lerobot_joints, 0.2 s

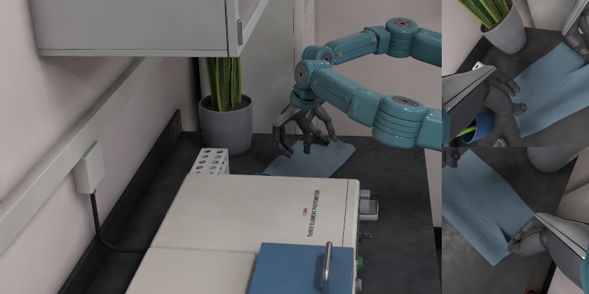R joints 125 29 -102 76 -69 84 -120, 598 -126 26, -61 29 -74, 74 -12 -66, 0, tips 14 40 125, 19 49 125, 4 48 126. L joints 128 15 -97 68 94 -74 39, 670 49 75, -25 2 -97, -93 28 25, 30, tips 15 -24 125, 21 -69 125, 4 -69 126. Torso joints 88. Camera 489 1709 872, 20 -88 -42, -98 -19 -6
{"right_j1.pos": 124.5, "right_j2.pos": 29.0, "right_j3.pos": -101.6, "right_j4.pos": 75.6, "right_j5.pos": -69.2, "right_j6.pos": 83.5, "right_j7.pos": -119.6, "right_grip.pos": 0, "right_thumb_x.pos": 14.1, "right_thumb_y.pos": 40.2, "right_thumb_z.pos": 124.9, "right_index_x.pos": 19.3, "right_index_y.pos": 49.2, "right_index_z.pos": 125.1, "right_middle_x.pos": 4.0, "right_middle_y.pos": 48.2, "right_middle_z.pos": 125.8, "left_j1.pos": 127.6, "left_j2.pos": 15.1, "left_j3.pos": -96.7, "left_j4.pos": 68.2, "left_j5.pos": 93.9, "left_j6.pos": -74.3, "left_j7.pos": 38.6, "left_grip.pos": 32, "left_thumb_x.pos": 15.4, "left_thumb_y.pos": -23.9, "left_thumb_z.pos": 124.6, "left_index_x.pos": 20.9, "left_index_y.pos": -69.4, "left_index_z.pos": 125.4, "left_middle_x.pos": 4.0, "left_middle_y.pos": -69.1, "left_middle_z.pos": 125.7, "t1.pos": 87.9}

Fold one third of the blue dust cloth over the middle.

{"right_j1.pos": 124.5, "right_j2.pos": 29.0, "right_j3.pos": -101.6, "right_j4.pos": 75.5, "right_j5.pos": -69.2, "right_j6.pos": 83.5, "right_j7.pos": -119.6, "right_grip.pos": 0, "right_thumb_x.pos": 16.8, "right_thumb_y.pos": 56.9, "right_thumb_z.pos": 118.9, "right_index_x.pos": 19.4, "right_index_y.pos": 38.2, "right_index_z.pos": 120.3, "right_middle_x.pos": 4.9, "right_middle_y.pos": 42.2, "right_middle_z.pos": 122.3, "left_j1.pos": 128.0, "left_j2.pos": 17.0, "left_j3.pos": -96.7, "left_j4.pos": 72.1, "left_j5.pos": 91.4, "left_j6.pos": -71.4, "left_j7.pos": 41.2, "left_grip.pos": 32, "left_thumb_x.pos": 15.5, "left_thumb_y.pos": -23.5, "left_thumb_z.pos": 124.0, "left_index_x.pos": 20.9, "left_index_y.pos": -70.1, "left_index_z.pos": 125.4, "left_middle_x.pos": 4.0, "left_middle_y.pos": -69.0, "left_middle_z.pos": 125.8, "t1.pos": 87.9}
